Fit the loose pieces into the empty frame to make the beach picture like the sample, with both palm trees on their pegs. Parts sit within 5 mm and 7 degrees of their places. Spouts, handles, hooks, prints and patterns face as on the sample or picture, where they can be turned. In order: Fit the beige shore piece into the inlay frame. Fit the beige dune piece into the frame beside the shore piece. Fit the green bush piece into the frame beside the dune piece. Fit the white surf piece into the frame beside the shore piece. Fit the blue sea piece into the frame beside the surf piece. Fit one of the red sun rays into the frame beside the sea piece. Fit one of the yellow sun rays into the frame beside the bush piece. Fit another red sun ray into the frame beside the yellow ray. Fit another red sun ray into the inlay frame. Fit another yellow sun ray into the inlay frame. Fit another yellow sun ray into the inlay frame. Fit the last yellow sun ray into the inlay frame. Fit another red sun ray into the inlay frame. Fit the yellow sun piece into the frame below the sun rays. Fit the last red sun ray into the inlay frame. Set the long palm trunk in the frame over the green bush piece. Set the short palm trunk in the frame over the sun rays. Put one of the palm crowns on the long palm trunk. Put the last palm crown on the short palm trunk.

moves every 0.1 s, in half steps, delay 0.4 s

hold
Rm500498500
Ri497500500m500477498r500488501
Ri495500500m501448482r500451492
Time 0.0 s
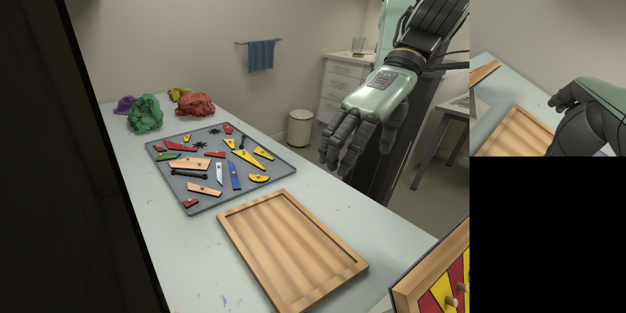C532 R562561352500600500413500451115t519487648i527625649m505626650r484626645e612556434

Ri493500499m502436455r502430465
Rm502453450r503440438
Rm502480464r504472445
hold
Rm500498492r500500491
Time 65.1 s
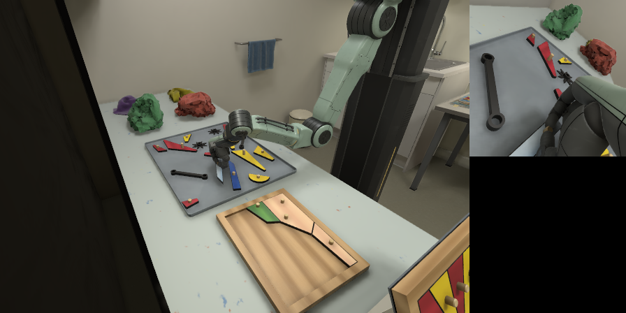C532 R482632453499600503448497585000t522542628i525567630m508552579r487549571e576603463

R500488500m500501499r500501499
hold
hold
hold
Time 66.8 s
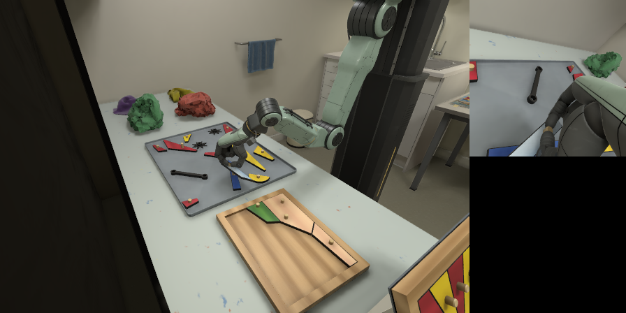C532 R494623435497600502409496541000t522542628i525567630m508554576r487551567e590607466

R544498438498442499500
R543498440498442499500
R543498440496440498500
R543498440496440498500
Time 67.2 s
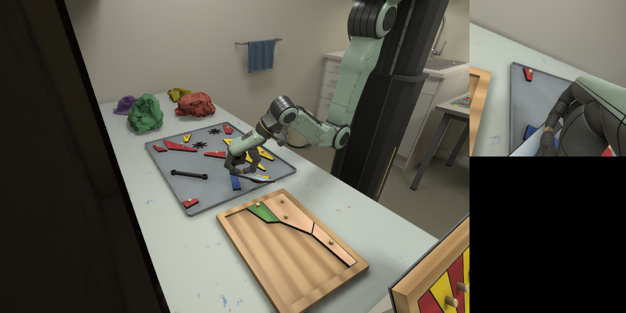C532 R504622422496600500400496496000t522542628i525567630m508554576r487551567e598609470

R543500440498442499500
R541500439499442497500
R541500439499440497500
R541500439497440497500
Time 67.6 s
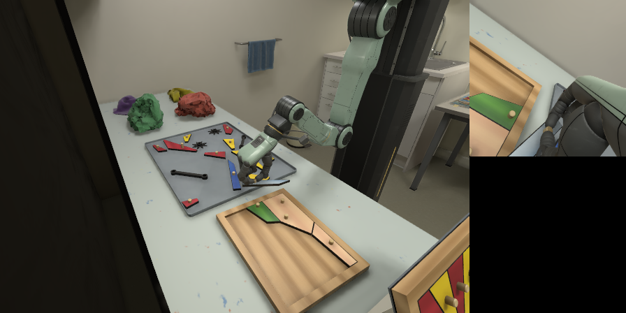C532 R514622408496600498412496452000t522542628i525567630m508554576r487551567e600609471

R543500440497442497500
R543500440499440497500
R541502439499440497500
R542502437499442497500
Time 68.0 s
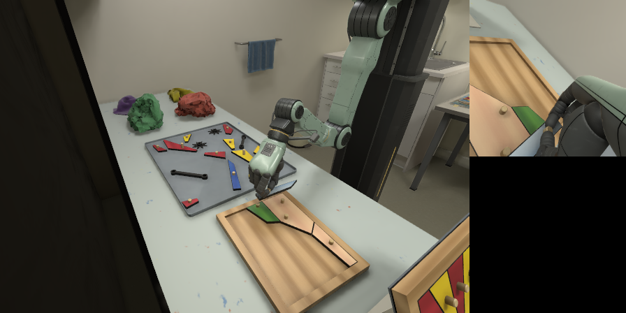C532 R524621394497600497442496418000t522542628i525567630m508554576r487551567e598609469

R542502437499442497500
R543502440499440497500
R543502440501440498500
R542502437500440500500
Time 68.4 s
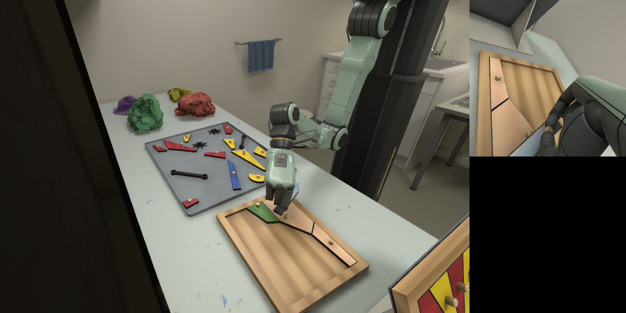C532 R534622381500600496484496401000t522542628i525567630m508554576r487551567e591607462

R541502439499442497500
R539502443499444497500
R538502447498448499500
R533502453500456500500
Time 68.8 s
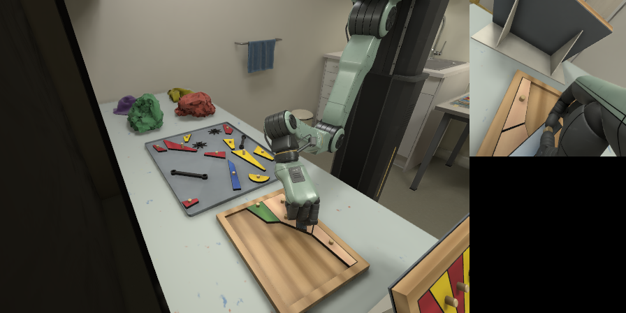C532 R543622367502600497530496405000t522542628i525567630m508554576r487551567e583602452

R527502462501464498500
R521504472501472498500
R515508480498482499500
R509512489498490499500
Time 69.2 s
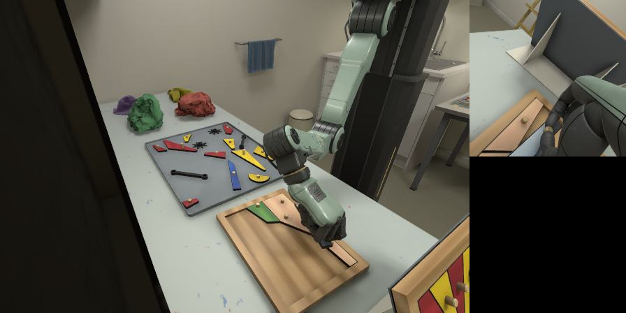C532 R553623354504600497568496426000t522542628i525567630m508554576r487551567e577595438

R502516494500494500500
R501518498
R501518498
R500512500
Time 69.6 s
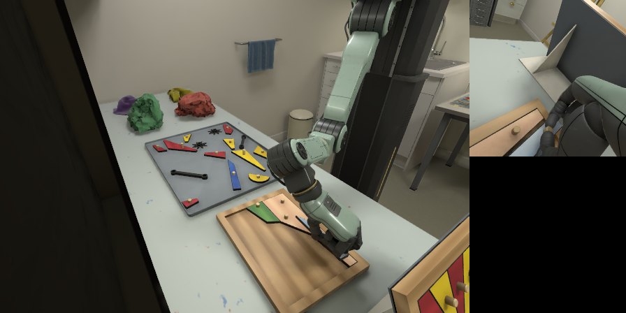C532 R558624348505600499582496443000t522542628i525567630m508554576r487551567e575589429

R499506502
hold
hold
hold
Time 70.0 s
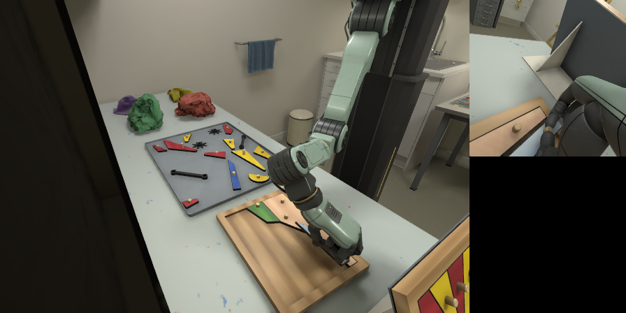C532 R558628347505600499584496446000t522542628i525567630m508554576r487551567e575589428

R501502498499500502500
R501508498
R500510500497500501500
R500508500
R500508500
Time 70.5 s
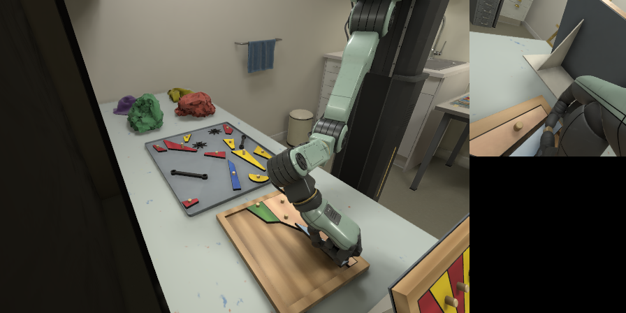C532 R558629347505600499584496445000t522542628i525567630m508554576r487551567e575589429

R500508500
R500508500
R500508500
R502506501
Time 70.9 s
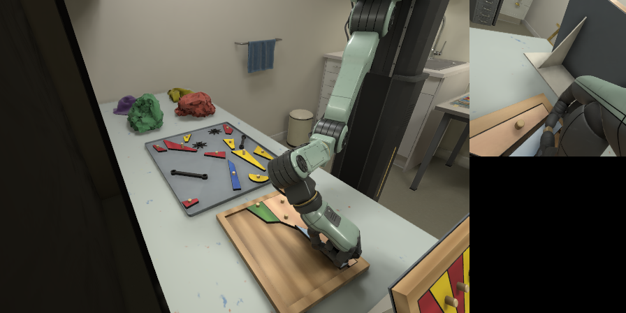C532 R558631346504600498584496445000t522542628i525567630m508554576r487551567e576590429

R506504501
R509504499
R507504499
hold
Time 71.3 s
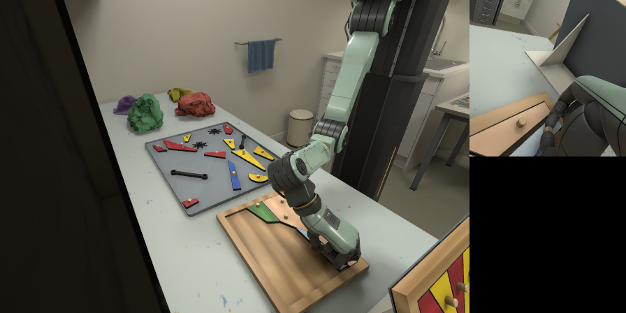C532 R558633346504600498584496446000t522542628i525567630m508554576r487551567e576590430

hold
R499498502t500506498i501493497
Rt500503499i500497499
R500498500t500499500i500500499
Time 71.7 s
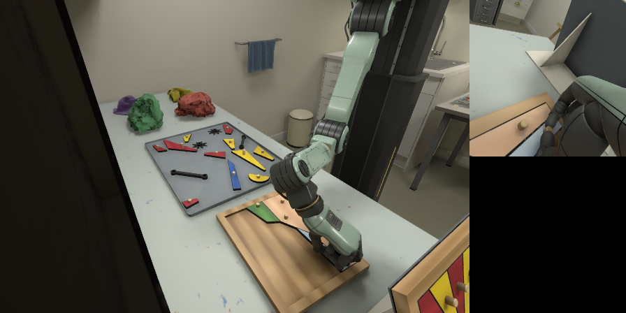C532 R559634346504600497584496446000t522542628i525567630m508554576r487551567e577591430

Ri500501500
hold
Rt501499500i500501500
R500498500t501498500i500502500
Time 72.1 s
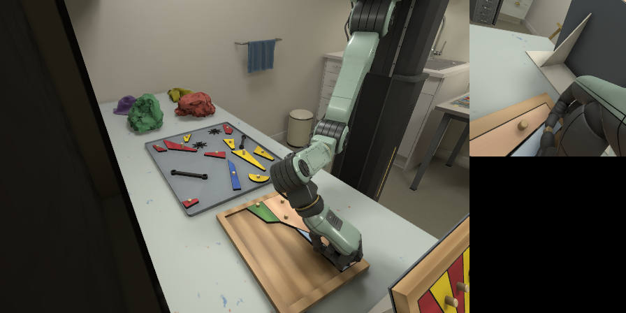C532 R559634346504600497584496445000t522541628i525567630m508554576r487551567e577591430

R500490500t500493502i499508500m500499503r500499502
R502482501t500495500m500499507r500499506
R500474500t500498500m500498509r500497508
R498470504t500501499m500499508r500498508
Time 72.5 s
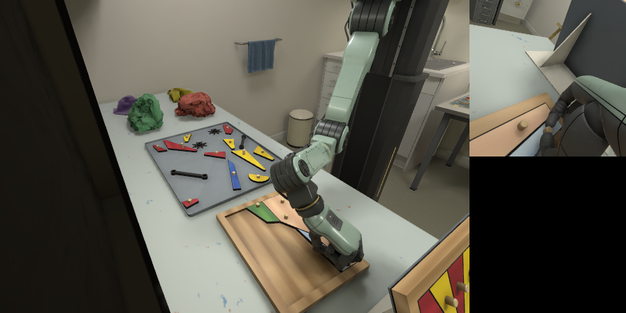C532 R559634346504600498584496445003t522539628i524569630m508554576r487551567e577591430

R488472517500504500500m500500506r500499506
R478478532500512500500m500501504r500500504
R465484552500518500500
R453488569502524501500
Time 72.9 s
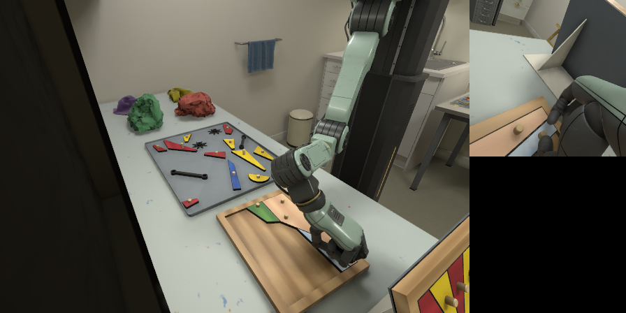C532 R559629346503600497584496446010t522535629i524577630m508552584r487549574e577590430

R447492579503528499500m500500501
R442496584501530498500
R442496586500530500500
R441496588502530501500
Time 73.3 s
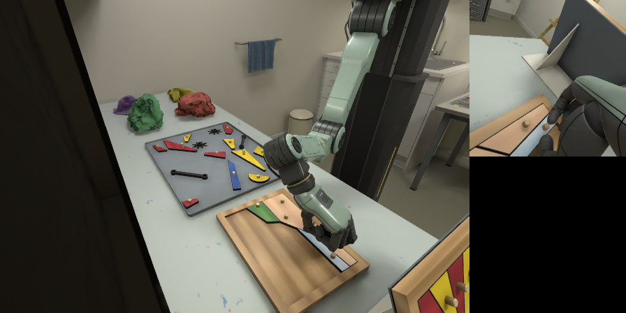C532 R553624355503600497577496437010t522536628i523577630m508552589r487548579e576593435

R441498588502530501500
R440500585502530501500
R440500585502530501500
R440500585502530501500
